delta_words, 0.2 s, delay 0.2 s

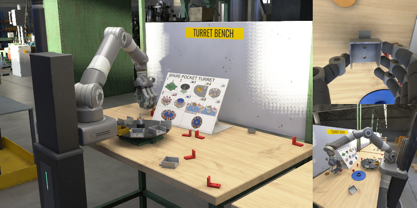R -84 524 2223, 8 99 -9, 66 -12 -74, 55, tips 0 -40 175, 30 38 178, 0 39 178, -30 32 177. Base. Camera 1450, -1 23 97, 100 3 0

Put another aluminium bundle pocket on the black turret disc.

R left 5 up 22 near 45 ccw 16 close 14t500511498i500491498m500491498r500499500 B500500500
